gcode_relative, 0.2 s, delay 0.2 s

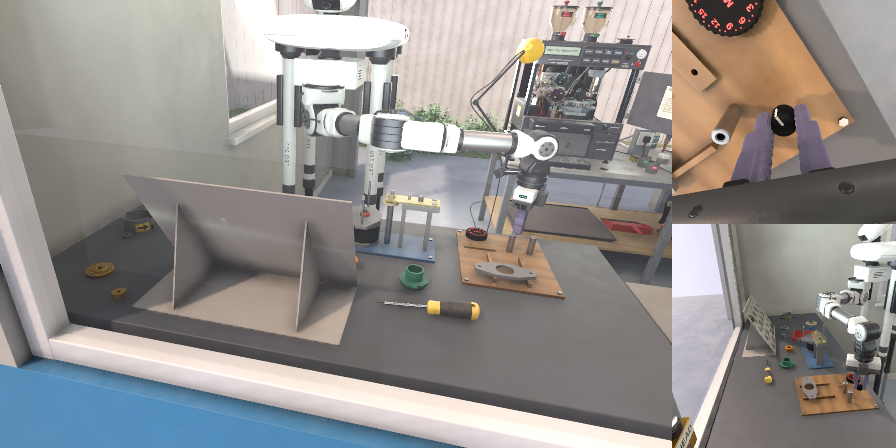R 459 601 58, 0 0 -100, -92 39 0, 20. Base. Camera 1536 324 517, -89 -18 -43, -22 97 4

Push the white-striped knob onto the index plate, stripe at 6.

G91 G1 X14.3 Y-43.7 Z27.0 A0.0 B0.0 C0.0 S6.8
